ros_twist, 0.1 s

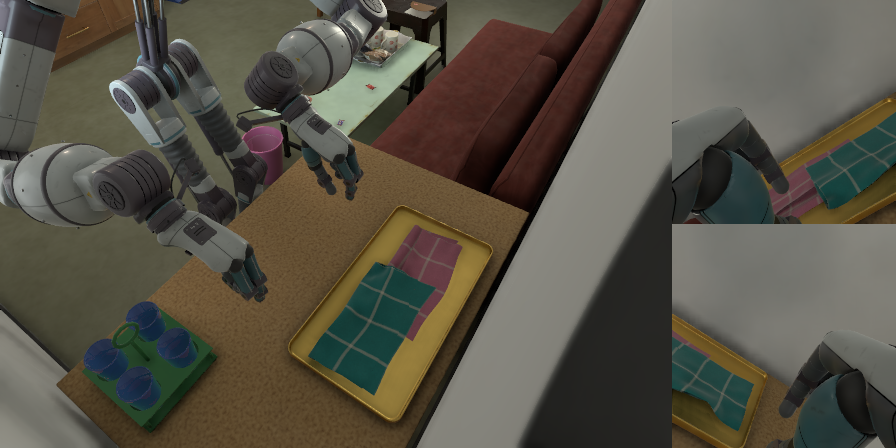R 573 -507 173, 28 -4 -96, 95 -12 28, 14, tips 21 34 154, 23 82 155, 9 54 93. L 609 -226 176, 28 -5 -96, -95 12 -28, 14, tips 21 -34 153, 23 -82 155, 9 -54 93. Base. Camera 898 -771 811, -31 56 -77, 89 46 -2

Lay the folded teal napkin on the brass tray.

right_twist: {linear: {x: -0.004, y: 0.000, z: 0.006}, angular: {x: 0.00, y: 0.00, z: 0.00}}
right_gripper: {position: 0.014}
right_thumb: {thumb_x: 0.000, thumb_y: 0.000, thumb_z: 0.000}
right_index: {index_x: 0.000, index_y: 0.000, index_z: 0.000}
right_middle: {middle_x: 0.000, middle_y: 0.000, middle_z: 0.000}
left_twist: {linear: {x: 0.000, y: 0.000, z: 0.000}, angular: {x: 0.00, y: 0.00, z: 0.00}}
left_gripper: {position: 0.014}
left_thumb: {thumb_x: 0.000, thumb_y: 0.000, thumb_z: 0.000}
left_index: {index_x: 0.000, index_y: 0.000, index_z: 0.000}
left_middle: {middle_x: 0.000, middle_y: 0.000, middle_z: 0.000}
cmd_vel: {linear: {x: 0.000, y: 0.000}, angular: {z: 0.00}}
